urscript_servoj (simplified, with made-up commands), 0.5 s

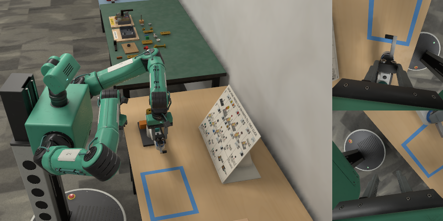R joints 127 36 -86 133 -51 87 25, 307 -98 244, 0 1 -100, 96 -30 0, 46. L joints 110 16 -91 100 110 -92 9, 497 -24 190, -1 2 -100, -97 -25 0, 43. Torso joints 493. Base. Camera 607 -1343 1325, -5 80 -60, 100 5 -1
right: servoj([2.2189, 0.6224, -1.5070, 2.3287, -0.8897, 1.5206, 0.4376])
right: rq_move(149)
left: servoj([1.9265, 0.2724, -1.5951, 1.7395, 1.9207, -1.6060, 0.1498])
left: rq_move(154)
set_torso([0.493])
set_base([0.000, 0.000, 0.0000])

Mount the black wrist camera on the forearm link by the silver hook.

left: servoj([1.9164, 0.2745, -1.6004, 1.7466, 1.9096, -1.5965, 0.1533])
left: rq_move(178)
